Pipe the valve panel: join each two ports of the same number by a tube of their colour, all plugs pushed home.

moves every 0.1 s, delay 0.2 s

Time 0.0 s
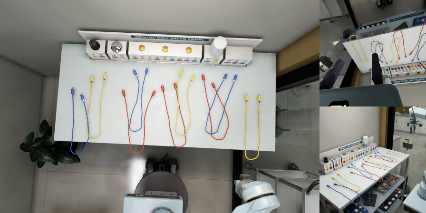C585 R572724199501600500400501505072e521687136

hold
B505500500
B518500500
B532500500
B540500500
B538500500
B525500500
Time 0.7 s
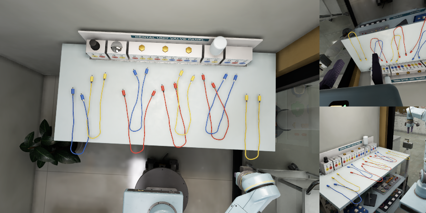C585 R572724209501600500400501505072e521687143

hold
hold
hold
hold
hold
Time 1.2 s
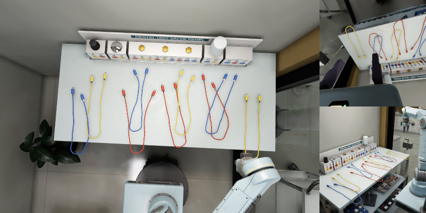C585 R572724217501600500400501505072e521687154

hold
hold
R499501503499503500460
R497501505498507500460
R495503510497512500460
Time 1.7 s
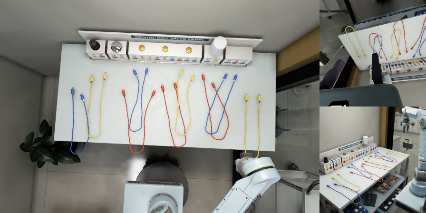C585 R572725217501600500400501505072e521687154

R492504514496517500462
R489506520494523500500
R488508523492527501500
R487511525492529501500
R487512525492529501500
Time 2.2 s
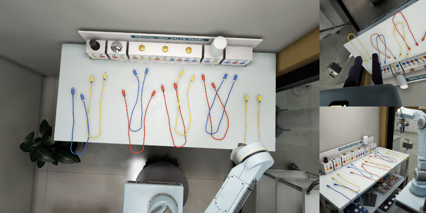C585 R568727225499600492407502537026e525688159

R486512524492529502500
R486514525492530503500
R486515526492528504500
R485516526492529504500
R485517527493529505500
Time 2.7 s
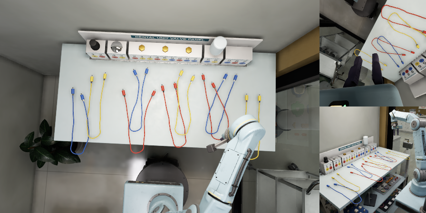C585 R560735240486597479444509583026e533696177

R485518526494529506500
R485519527495529506500
R485519527496529507500
R485520528498530508500e506508511
R486521528499531508500e504506507
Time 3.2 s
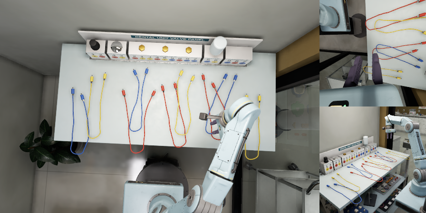C585 R552744253467592481489516598026e536702187

R486521528501531507500
R486522529502531507500
R487523530504532507500
R488524531506532506500
R488524531507533505500
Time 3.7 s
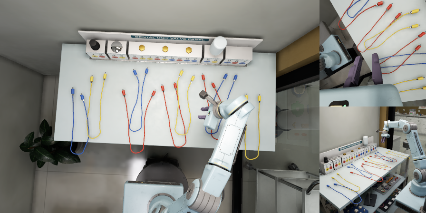C585 R544756269450586506543518589026e536705191

R489524530508533504500
R490524528508532502500
R491524527508531500500
R492523527508531499500
R494523526508531498500
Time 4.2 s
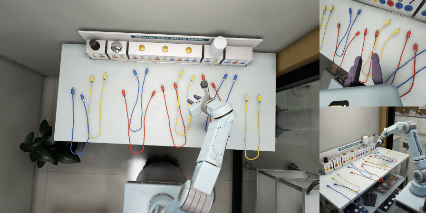C585 R537770287462578550588513546026e527701191

R494524525508531497500
R494525524508530496500
R495526523507531495500
R494528523506530495500
R493529522506527494500
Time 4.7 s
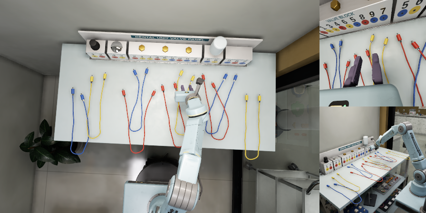C585 R534782300496571570600507498026e518702196

R494530521504522494500
R494528517502516496500
R494524513501509497500
R497519508500504497500
R498512505
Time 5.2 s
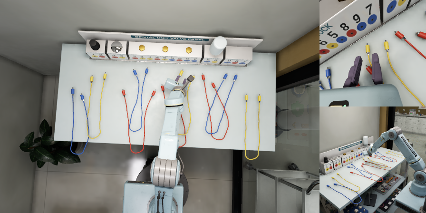C585 R530798311530565570591502459026e505712211

R498507502
hold
R500501500
hold
hold
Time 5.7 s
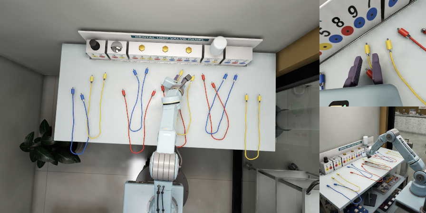C585 R529803313533564569590500457026e504717215

R501503504
R501507509
R502513515500499500500
R502516518
R503517516
R501515511
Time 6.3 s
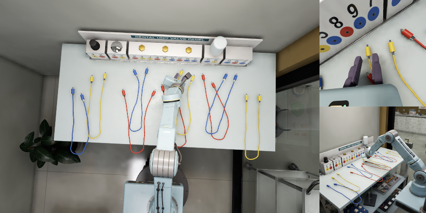C585 R530807317533564569591500458026e504723220

R501511505
R500507502
hold
R499501501
hold
